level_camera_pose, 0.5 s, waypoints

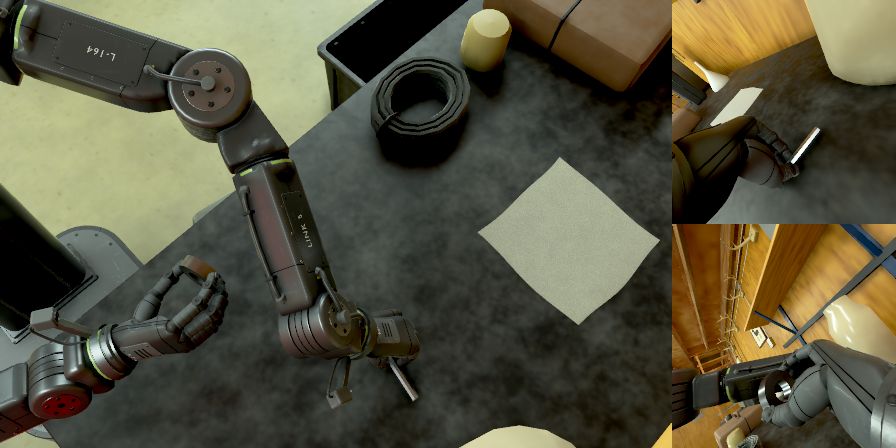R -160 712 251, 51 0 86, 78 -42 -46, 45, tips 12 8 105, 17 65 105, 4 66 106, -11 60 102, -23 61 91. L 79 904 195, 2 100 -8, -97 0 -24, 7, tips 15 -30 104, 16 -52 107, 3 -48 105, -11 -44 103, -17 -36 88. Camera 919, 0 91 41, 100 0 0
R460678313551500586578458454045t500500500i500500500m500500500r500500500l500500500 L520726299502600492403500476007t500500500i500500500m500500500r500500500l500500500

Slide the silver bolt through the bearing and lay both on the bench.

R460678313551500586578458454030t502526495i500488497m501490497r501496499 L520726299502600492403500476000t500470484i501513496m501508496r501505498l502505495
